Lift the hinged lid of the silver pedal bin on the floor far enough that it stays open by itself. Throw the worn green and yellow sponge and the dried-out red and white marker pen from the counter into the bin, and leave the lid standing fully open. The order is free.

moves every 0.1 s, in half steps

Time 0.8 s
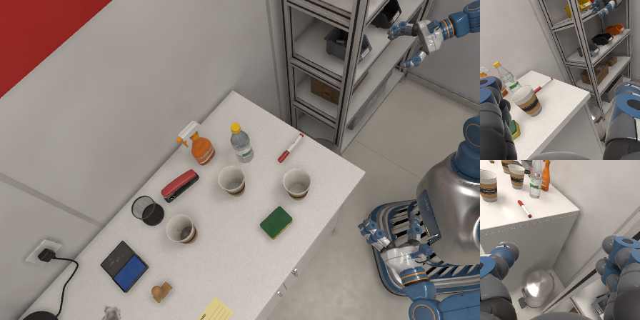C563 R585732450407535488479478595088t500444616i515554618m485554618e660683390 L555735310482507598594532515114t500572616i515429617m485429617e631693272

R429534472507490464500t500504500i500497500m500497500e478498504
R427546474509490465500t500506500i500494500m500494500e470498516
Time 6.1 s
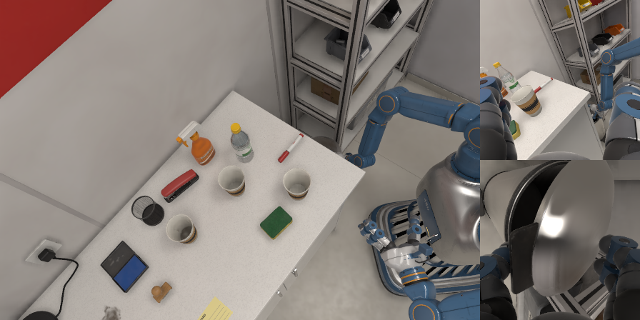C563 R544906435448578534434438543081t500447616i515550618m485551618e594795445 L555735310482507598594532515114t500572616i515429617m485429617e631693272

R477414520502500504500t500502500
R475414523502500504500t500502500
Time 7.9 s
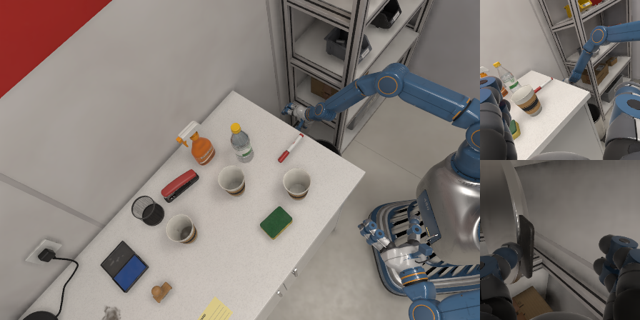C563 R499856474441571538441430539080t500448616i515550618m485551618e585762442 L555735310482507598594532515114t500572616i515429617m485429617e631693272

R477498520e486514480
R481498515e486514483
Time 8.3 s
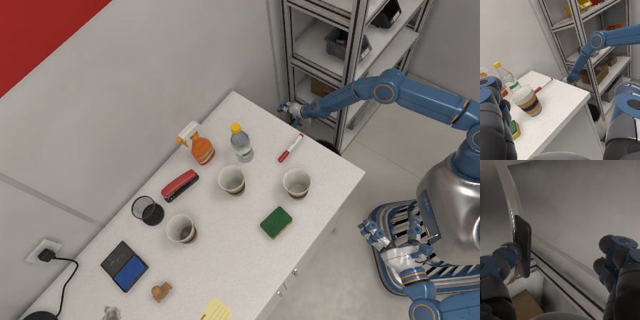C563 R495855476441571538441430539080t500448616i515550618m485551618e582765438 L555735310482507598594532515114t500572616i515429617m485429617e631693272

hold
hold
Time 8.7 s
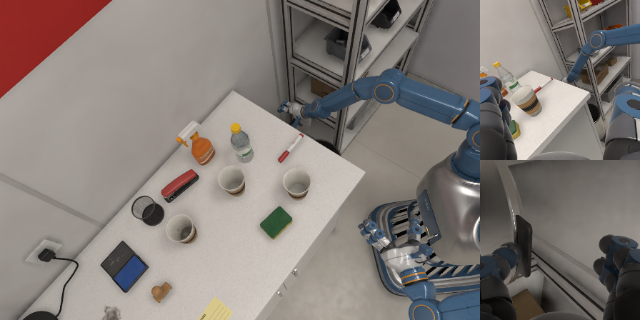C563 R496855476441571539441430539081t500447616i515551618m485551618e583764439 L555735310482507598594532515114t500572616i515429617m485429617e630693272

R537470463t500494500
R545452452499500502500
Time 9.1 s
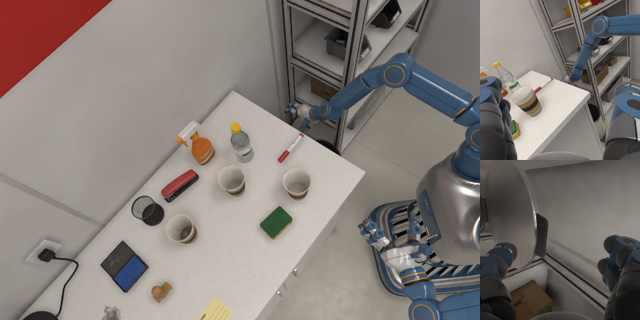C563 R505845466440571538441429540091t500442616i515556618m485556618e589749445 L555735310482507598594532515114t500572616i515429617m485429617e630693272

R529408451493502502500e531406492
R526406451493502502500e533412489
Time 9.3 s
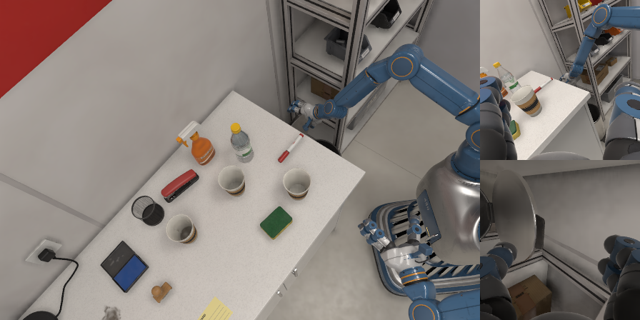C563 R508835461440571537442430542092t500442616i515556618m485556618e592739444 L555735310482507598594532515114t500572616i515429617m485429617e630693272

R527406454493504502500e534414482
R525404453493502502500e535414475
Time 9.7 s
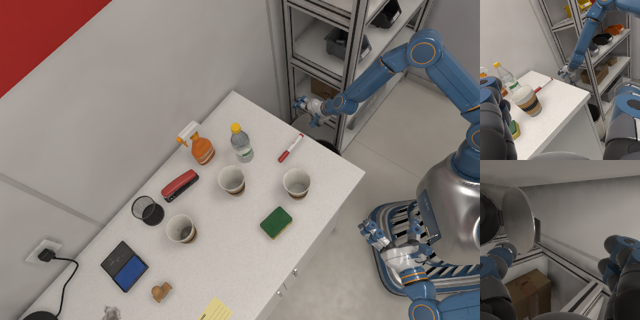C563 R513814451439571535444431546092t500442616i515556618m485556618e601720439 L555735310482507598594532515114t500572616i515429617m485429617e630693272

R519408445493502502500
R517410441490502502500
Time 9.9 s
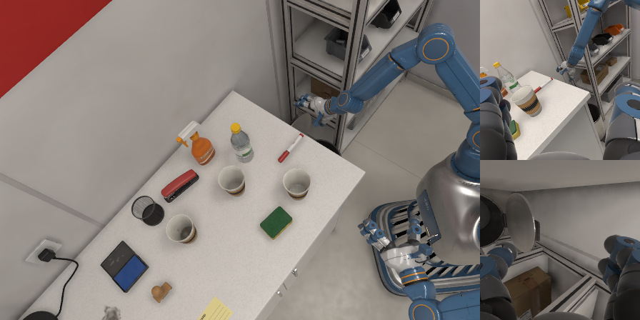C563 R516804445439572533445431548092t500442616i515556618m485556618e605712435 L555735310482507598594532515114t500572616i515429617m485429617e631693272

R516412437490502502500
R514414435492502501500
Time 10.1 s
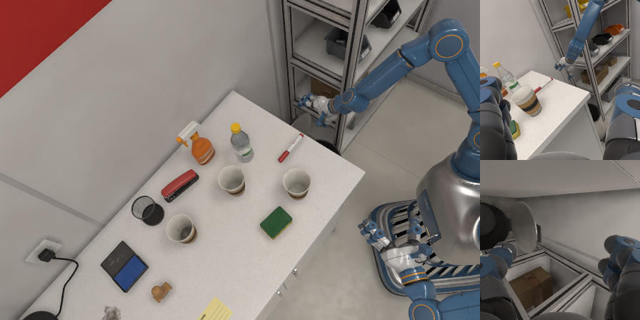C563 R517795438438572531446432551092t500442616i515556618m485556618e610706431 L555735310482507598594532515114t500572616i515429617m485429617e631693272

R509416431492502501500
R506418426490502502500
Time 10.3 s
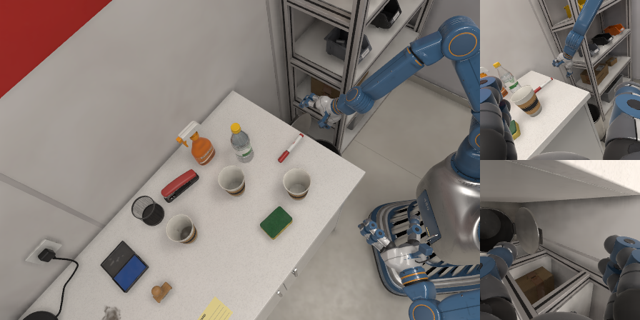C563 R519785431438573529447434553092t500442616i515556618m485556618e614701427 L555735310482507598594532515114t500572616i515429617m485429617e631693272

R505424425490502502500
R502426422490502502500
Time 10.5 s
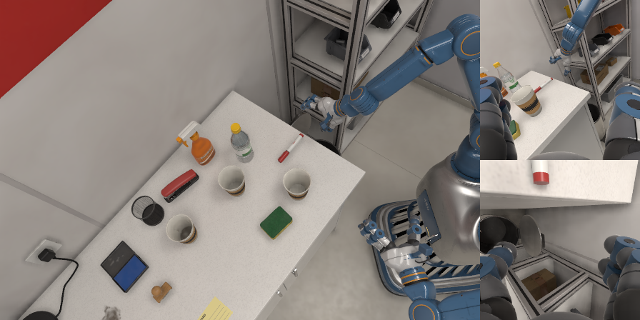C563 R519777422438573527448435556092t500442616i515556618m485556618e618697424 L555735310482507598594532515114t500572616i515429617m485429617e631693272

R497430418490502502500
R494432415490500502500
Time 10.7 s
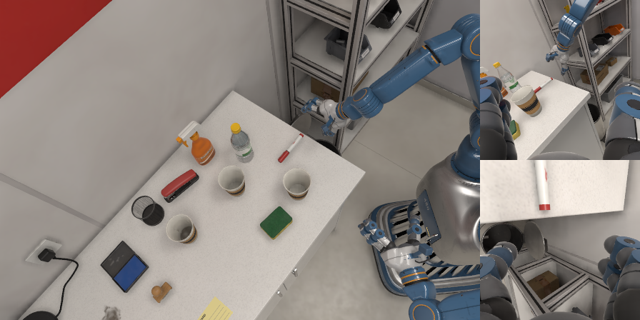C563 R519769413437574525449437559092t500442616i515556618m485556618e619695421 L555735310482507598594532515114t500572616i515429617m485429617e631693272

R493436414489500504500
R490440411489502504500
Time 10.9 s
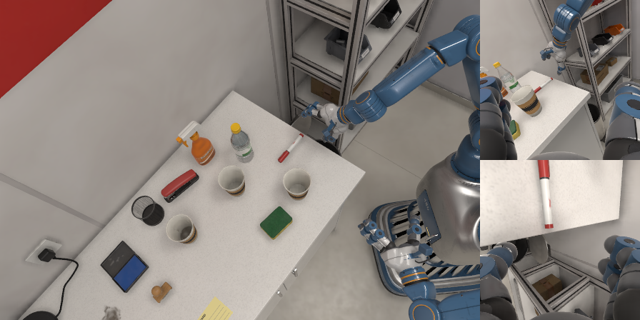C563 R518762404436574522450439561092t500442616i515556618m485556618e620694419 L555735310482507598594532515114t500572616i515429617m485429617e631693272

R488444410490500502500
R484446409489500501500
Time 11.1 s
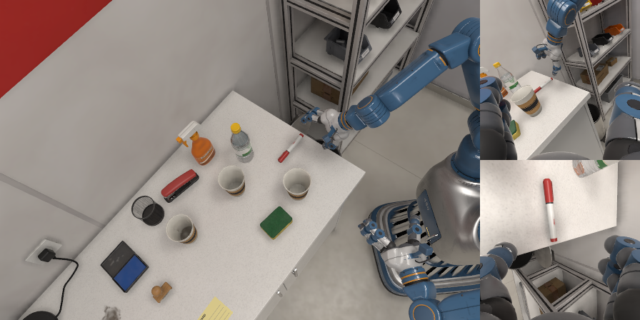C563 R517756394436574519451441564092t500442616i515556618m485556618e618694417 L555735310482507598594532515114t500572616i515429617m485429617e631693272

R481452406487500502500e466510484
R478458404485500502500
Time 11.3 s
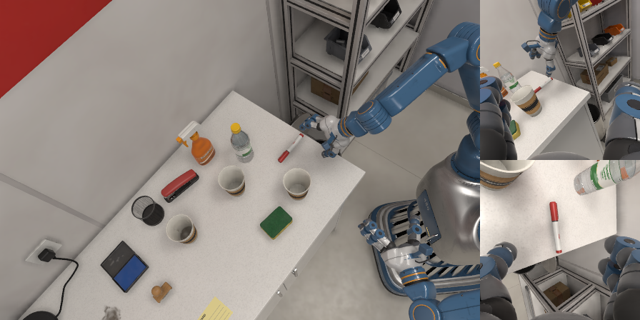C563 R515750383435575516451444566092t500442616i515556618m485556618e615695415 L555735310482507598594532515114t500572616i515429617m485429617e631693272

R472466404482500503500
R466474402482500503500
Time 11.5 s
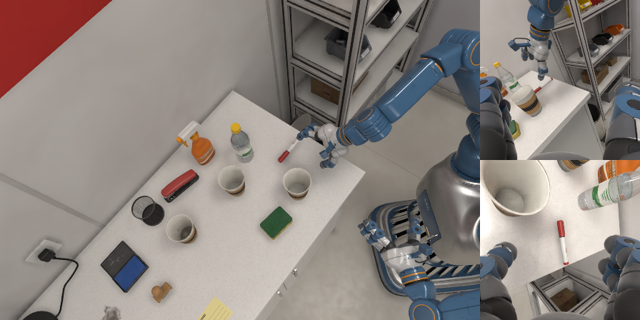C563 R512746373435575511451448570092t500442616i515556618m485556618e610697412 L555735310482507598594532515114t500572616i515429617m485429617e631693272

R461486402480500501500
R454496404477500502500
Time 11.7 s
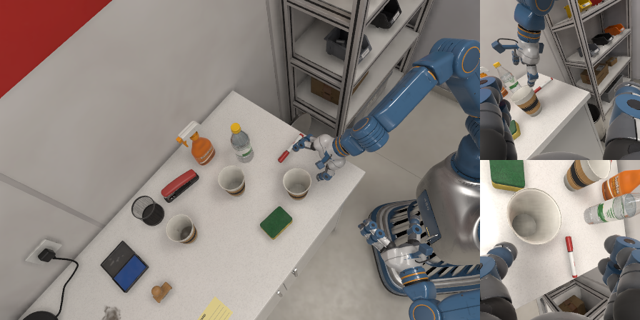C563 R508745362435576505452453574092t500442616i515556618m485556618e603700408 L555735310482507598594532515114t500572616i515429617m485429617e631693272

R450508408475498502500
R447518411473498500500
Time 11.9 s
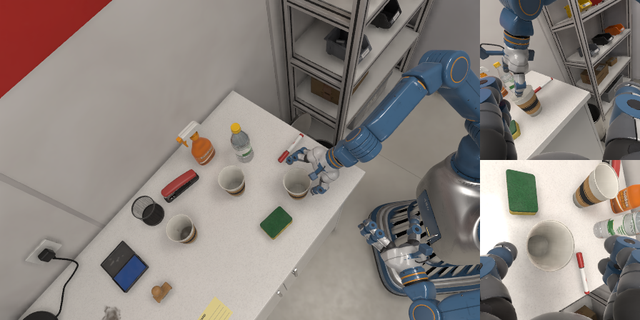C563 R502745352435576498452460578092t500442616i515556618m485556618e596704403 L555735310482507598594532515114t500572616i515429617m485429617e631693272

R442530417473498500500
R439538423472498502500
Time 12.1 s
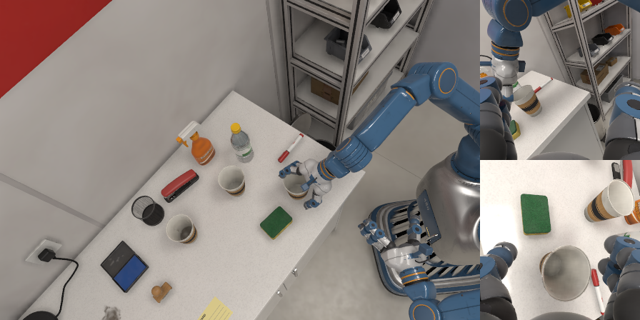C563 R496748342435575490451469581092t500442616i515556618m485556618e590709398 L555735310482507598594532515114t500572616i515429617m485429617e631693272

R444540433473496500500
R453538448477496502500
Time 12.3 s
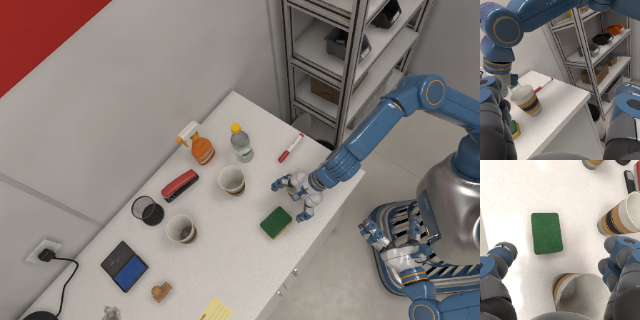C563 R490753334436574481450478584092t500442616i515556618m485556618e584715394 L555735310482507598594532515114t500572616i515429617m485429617e631693272

R463530463483498501500
R476520476489500501500
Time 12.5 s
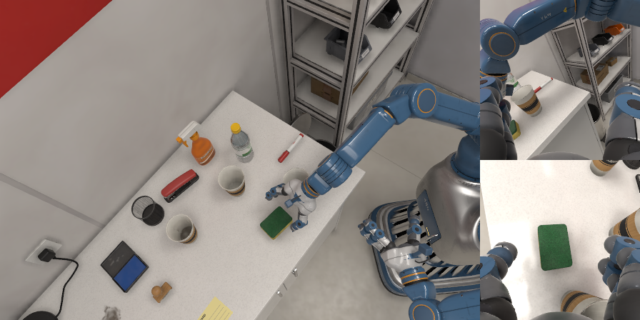C563 R485757330436573476449483585092t500442616i515556618m485556618e580720392 L555735310482507598594532515114t500572616i515429617m485429617e631693272

R488510489
hold
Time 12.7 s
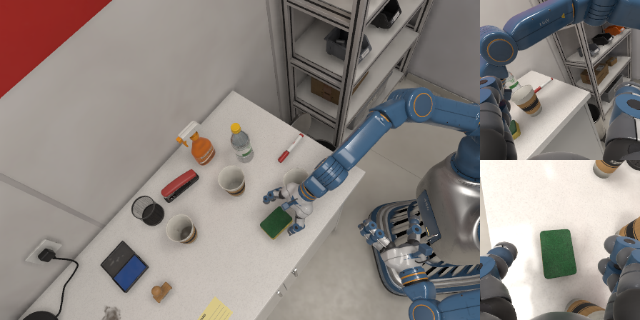C563 R484758328436572475450485585092t500442616i515556618m485556618e579722390 L555735310482507598594532515114t500572616i515429617m485429617e631693272

hold
hold
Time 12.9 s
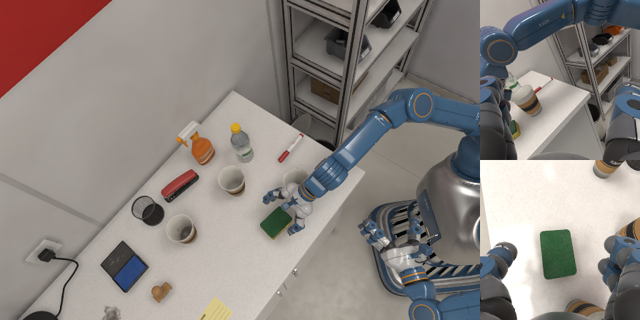C563 R484758329436572475450485585092t500442616i515556618m485556618e579722390 L555735310482507598594532515114t500572616i515429617m485429617e631693272

hold
R493514499500500497500
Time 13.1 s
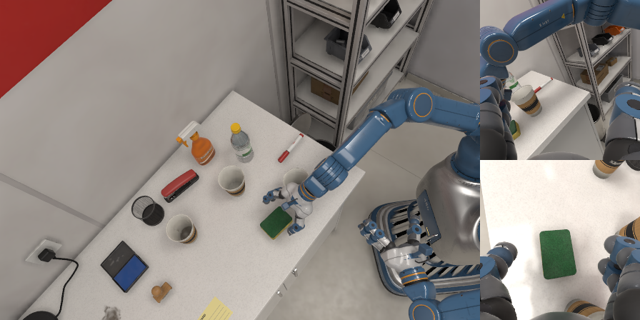C563 R484758329436572475450485585092t500442616i515556618m485556618e579722391 L555735310482507598594532515114t500572616i515429617m485429617e631693272

R484528497501500493500
R476544495505498488500
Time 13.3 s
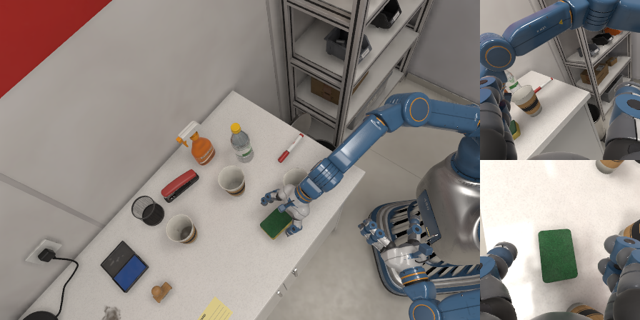C563 R481762328438575475449486585092t500442616i515556618m485556618e577725389 L555735310482507598594532515114t500572616i515429617m485429617e631693272

R473554492506498487500
R474560493505500488500
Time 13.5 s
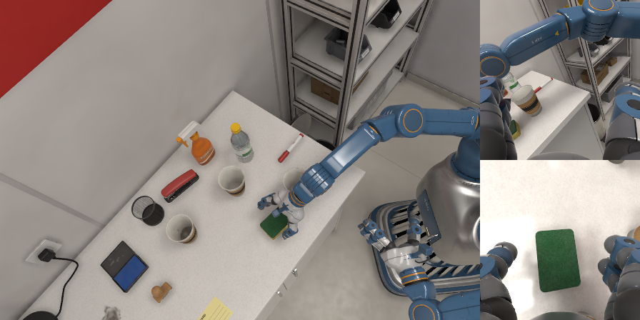C563 R478769327443579476448487584092t500442616i515556618m485556618e574731384 L555735310482507598594532515114t500572616i515429617m485429617e631693272

R480560496504500490500
R486554498504500493500
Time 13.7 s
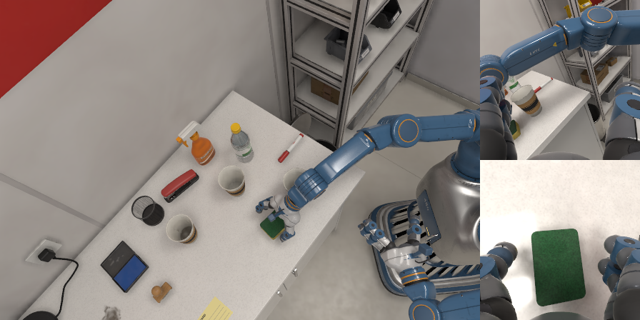C563 R476776327446581477447488584092t500442616i515556618m485556618e572737379 L555735310482507598594532515114t500572616i515429617m485429617e631693272

R492546501
R497538500
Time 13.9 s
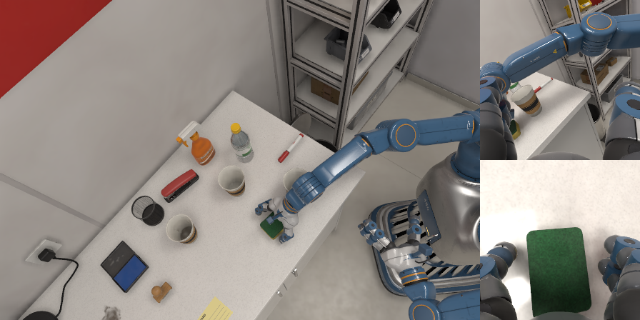C563 R475779327446582478447488584092t500442616i515556618m485556618e571741377 L555735310482507598594532515114t500572616i515429617m485429617e631693272

R500530500500500500500
R500516500
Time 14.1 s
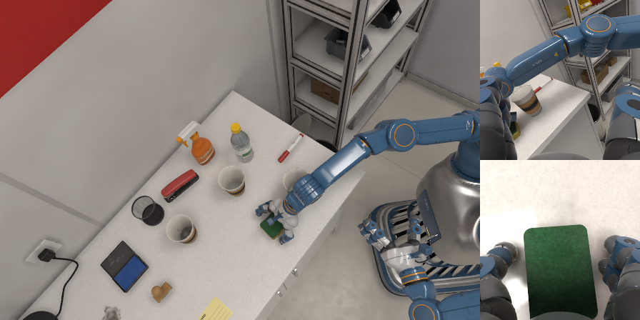C563 R475783327446581478447488584092t500442616i515556618m485556618e571742378 L555735310482507598594532515114t500572616i515429617m485429617e631693272

hold
hold
Rt500503500i500498500m500498500
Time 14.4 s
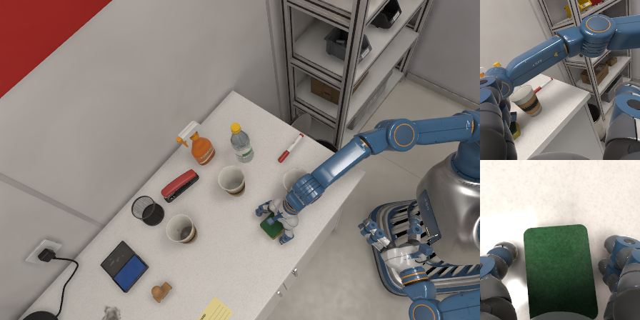C563 R475783327447581477447489584092t500442616i515556618m485556618e571742378 L555735310482507598594532515114t500572616i515429617m485429617e631693272

Rt500508500i500493500m500492500
Rt500512500i500489500m500489500
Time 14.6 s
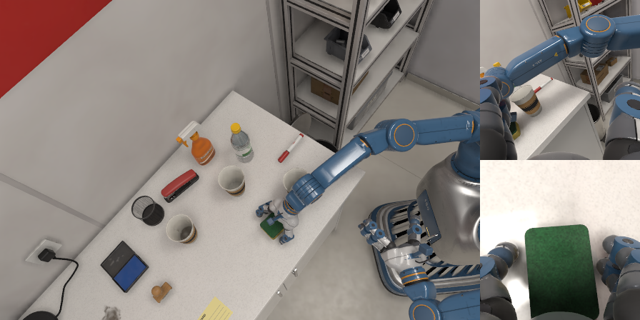C563 R475783327447581477447489584085t500445616i515553618m485553618e571742378 L555735310482507598594532515114t500572616i515429617m485429617e631693272

Rt500512500i500489500m500489500
Rt500512500i500489500m500489500
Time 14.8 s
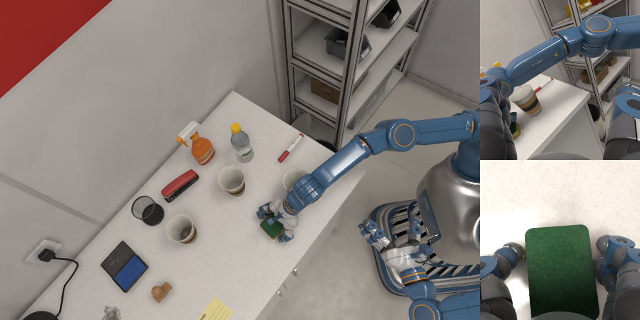C563 R475783327447581477447489584072t500451616i515546618m485546618e571742378 L555735310482507598594532515114t500572616i515429617m485429617e631693272

Rt500512500i500488500m500488500
Rt500512500i500488500m500488500
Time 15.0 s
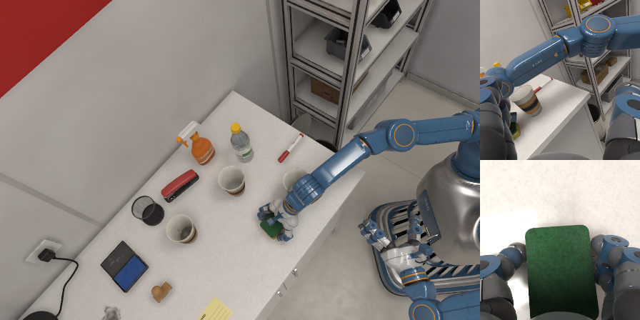C563 R475783327447581477447489584061t500456616i515540618m485541618e571742378 L555735310482507598594532515114t500572616i515429617m485429617e631693272

Rt500512500i500488500m500488500
Rt500512500i500488500m500487500
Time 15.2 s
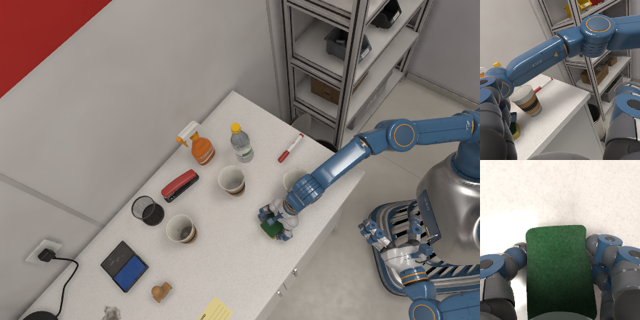C563 R475783327447581477447488584052t500461616i515535618m485536618e571742378 L555735310482507598594532515114t500572616i515429617m485429617e631693272

Rt500499499i500493499m500493499
Rt500500499m500497499
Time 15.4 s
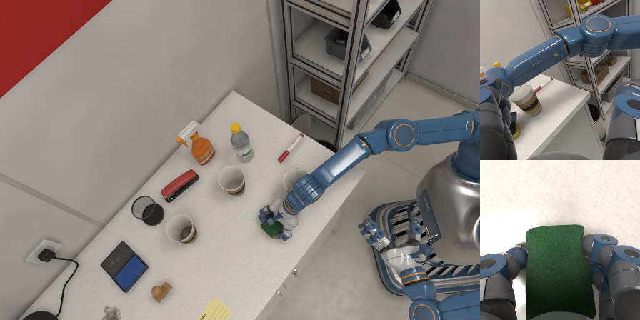C563 R475783327446581478447488584049t500461616i515531618m485533618e571742378 L555735310482507598594532515114t500572616i515429617m485429617e631693272

Rt500506498i500496498m500495498
Rt500510498i500494498m500493498
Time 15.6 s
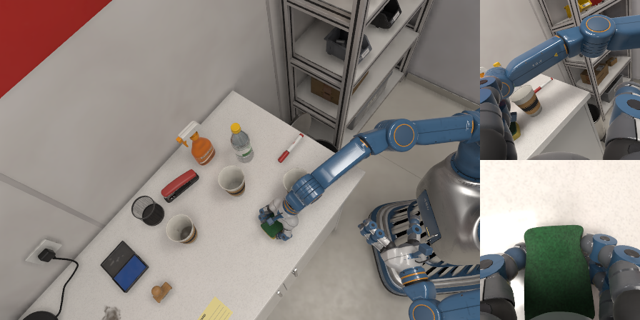C563 R475783327446581478447488584048t500461616i515530617m485533618e571742378 L555735310482507598594532515114t500572616i515429617m485429617e631693272

Rt500512498i500493498m500491498
Rm500492498
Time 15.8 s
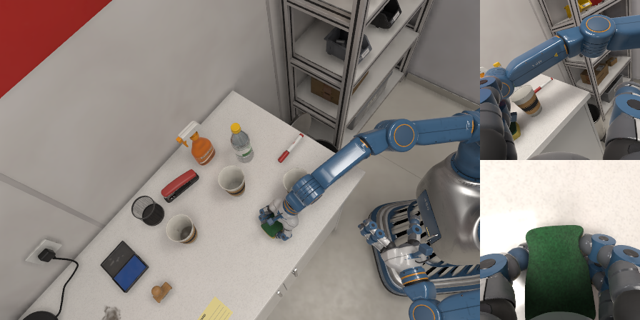C563 R475783327446581478447488584042t500465615i515528617m485531617e571742378 L555735310482507598594532515114t500572616i515429617m485429617e631693272

hold
Rt500507498
Rt500507498i500495498m500493498
hold
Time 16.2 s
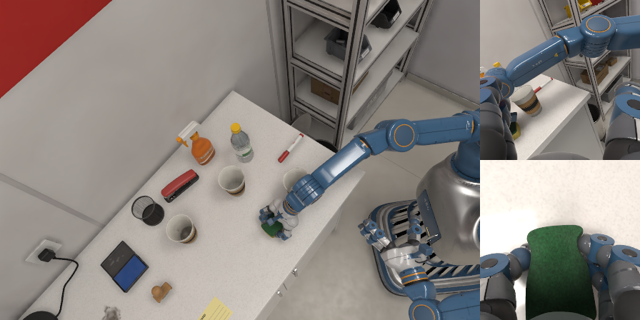C563 R475783327446582478447488584039t500467615i515527617m485530617e571742378 L555735310482507598594532515114t500572616i515429617m485429617e631693272

R500498500
R501482498i500495499
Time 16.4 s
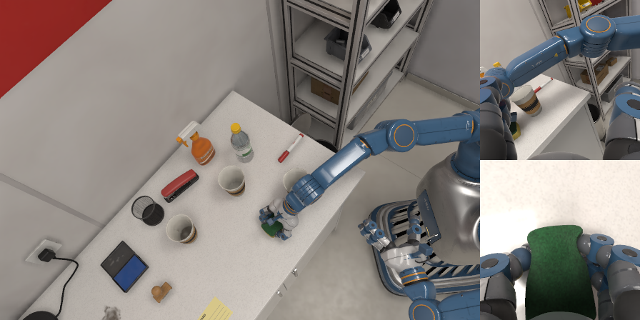C563 R475783327447582478447488584038t500468615i515527616m485530617e571742378 L555735310482507598594532515114t500572616i515429617m485429617e631693272

R504462498
R508436499497502503500m500494498
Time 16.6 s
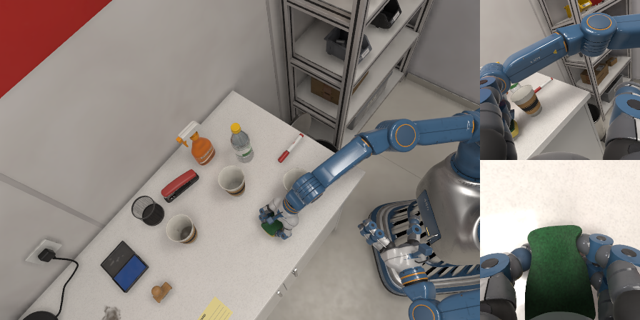C563 R476778327446581478447488584038t500468615i515526617m485529617e571741377 L555735310482507598594532515114t500572616i515429617m485429617e631693272

R514418499496502507500t500506498
R524404497494506510500
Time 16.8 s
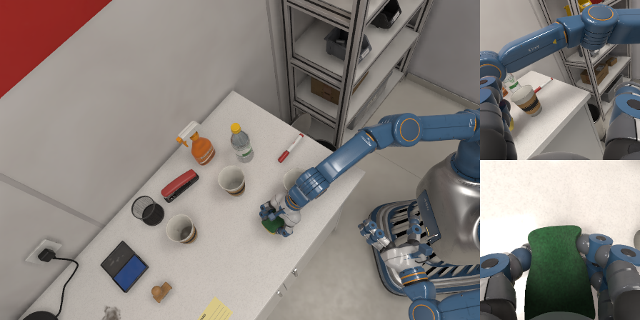C563 R477768327443579477449488585037t500468615i515526617m485529617e573736379 L555735310482507598594532515114t500572616i515429617m485429617e631693272

R531400498492512515500
R531404495494522513500
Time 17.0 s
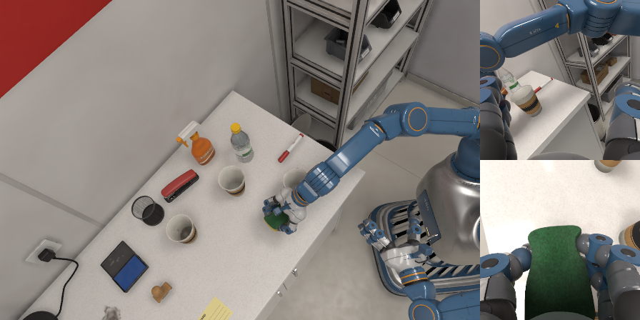C563 R481757326437575479455487588037t500468615i515526617m485529617e576728383 L555735310482507598594532515114t500572616i515429617m485429617e631693272

R527414494498530509500
R526428504499534504500
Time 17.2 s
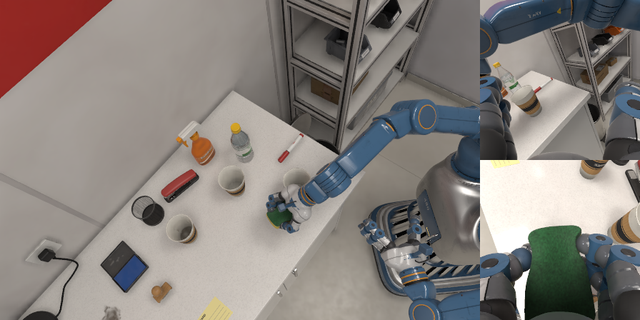C563 R484748326433573486466487593037t500468615i515526617m485529617e579722381 L555735310482507598594532515114t500572616i515429617m485429617e631693272

R528442522499536504500
R535456552499536504500
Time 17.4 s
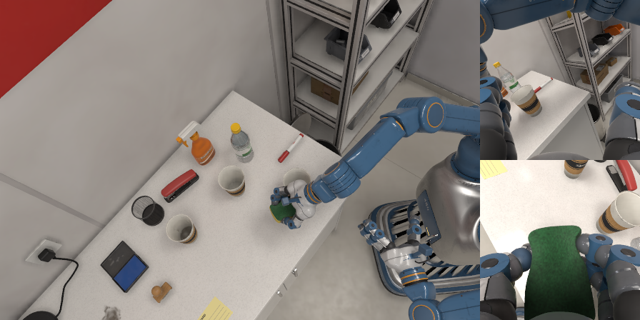C563 R487743329431572495479487597037t500468615i515526617m485529617e583718380 L555735310482507598594532515114t500572616i515429617m485429617e631693272

R543472575500534503500
R546492590500528500500e547442559
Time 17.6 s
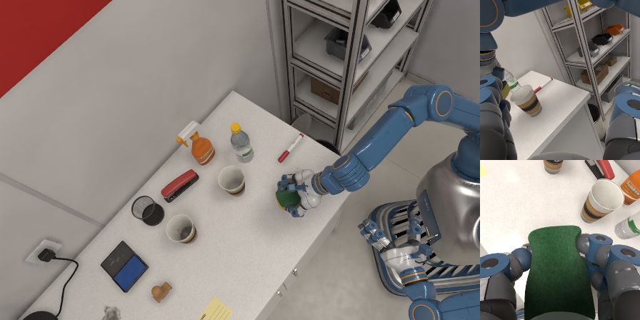C563 R492740338430571503492487599037t500468615i515526617m485529617e587712385 L555735310482507598594532515114t500572616i515429617m485429617e631693272

R543506596500520500500
R541514599500516500500
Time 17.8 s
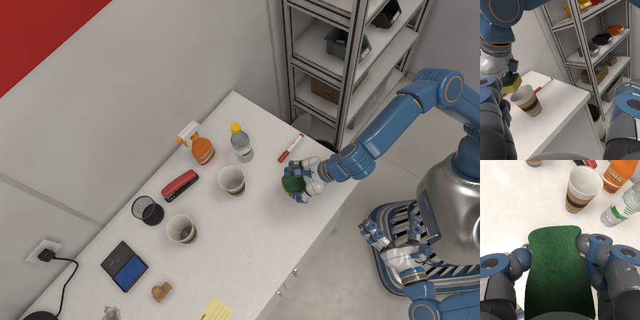C563 R496742349430571508498487599037t500468615i515526617m485529617e592706392 L555735310482507598594532515114t500572616i515429617m485429617e630693272

R541520599501516498500
R541520599501516498500
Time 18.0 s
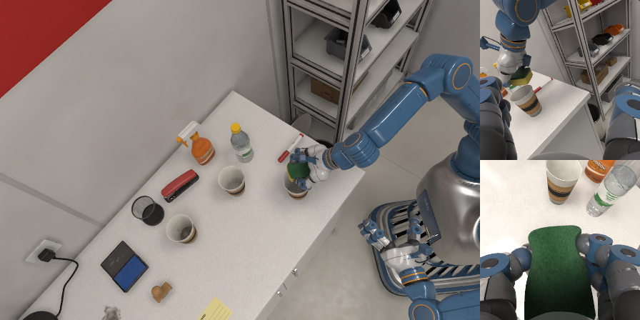C563 R501744360431571512504487599037t500468615i515526617m485529617e598702399 L555735310482507598594532515114t500572616i515429617m485429617e630693272

R542520598500516500500
R542524598500516500500
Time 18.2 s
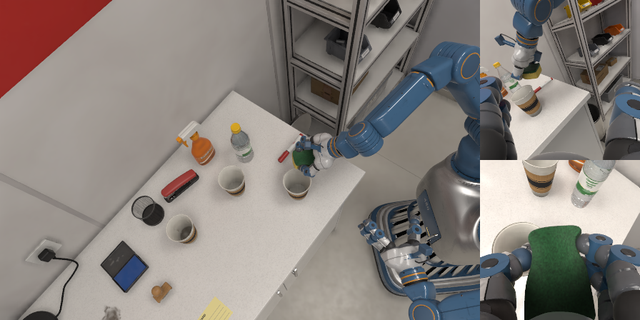C563 R505746371431570517511487599037t500468615i515526617m485529617e604698405 L555735310482507598594532515114t500572616i515429617m485429617e630693272

R541528596500514500500
R539534595501514498500
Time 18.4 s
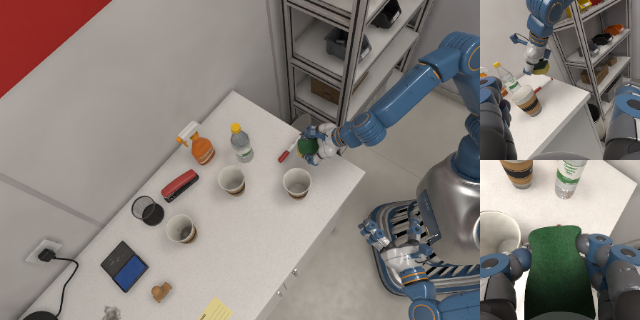C563 R509749379432570519515487598037t500468615i515526617m485529617e610696410 L555735310482507598594532515114t500572616i515429617m485429617e630693272

R538538594501516498500
R537544591498516499500
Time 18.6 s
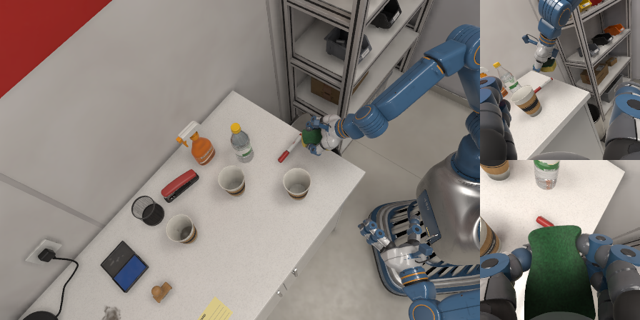C563 R514754392433571524522487597037t500468615i515526617m485529617e614694413 L555735310482507598594532515114t500572616i515429617m485429617e630693272

R536550587497514500500
R534556586500514500500
